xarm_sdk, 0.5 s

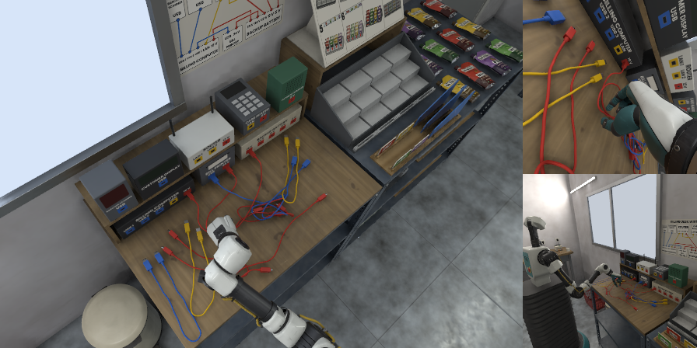R 497 -408 860, -9 -33 -94, 97 -25 0, 7, tips 15 31 124, 16 63 126, 7 43 74, -10 40 66, -21 39 59. Base. Camera 212 -91 1967, 25 -44 -86, -82 -57 5
arm.set_servo_cartesian([496.8, -408.4, 860.5, 179.9, 20.1, 75.2])
arm.set_gripper_position(59)
arm.move_thumb(15.3, 31.3, 124.3)
arm.move_index(15.5, 62.6, 125.5)
arm.move_middle(6.7, 43.2, 73.9)
arm.move_ring(-10.1, 40.1, 66.1)
arm.move_little(-21.2, 39.3, 58.9)
base.move(0.0, 0.0, 0.0)

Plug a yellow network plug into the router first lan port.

arm.set_servo_cartesian([496.2, -408.3, 906.9, 179.9, 20.1, 75.2])
arm.set_gripper_position(60)
arm.move_thumb(15.4, 31.5, 124.3)
arm.move_index(15.5, 62.5, 125.5)
arm.move_middle(6.6, 43.8, 73.1)
arm.move_ring(-10.3, 40.4, 65.4)
arm.move_little(-20.8, 39.4, 59.1)
